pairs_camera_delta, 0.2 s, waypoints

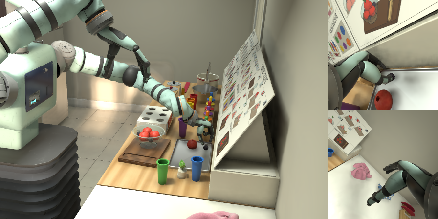R -91 -80 841, -3 93 36, 98 10 -17, 81, tips 13 -10 103, 18 89 104, 3 90 105. L 174 129 1479, 15 94 31, -87 28 -41, 14, tips 13 -21 105, 13 -58 105, 5 -36 62. Base. Camera 697, 3 -93 -36

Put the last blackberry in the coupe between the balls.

R: position x=+0 y=+0 z=+0 | L: position x=-2 y=+14 z=+6 thumb thumb_x=+0 thumb_y=+1 thumb_z=+0 index index_x=+0 index_y=+0 index_z=+0 middle middle_x=+0 middle_y=+0 middle_z=+0 | base forward=+0 left=+0 turn_left=+0.0
